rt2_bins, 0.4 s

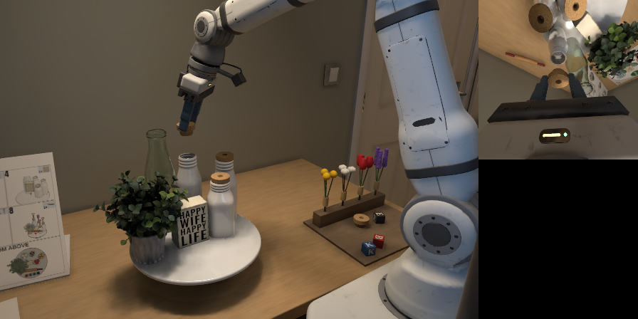R 591 201 343, 24 22 -95, -68 73 0, 41. Base. Camera -209 559 591, 79 -49 -37, -53 -85 0

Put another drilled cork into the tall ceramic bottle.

0 130 131 123 128 128 128 174 128 128 128
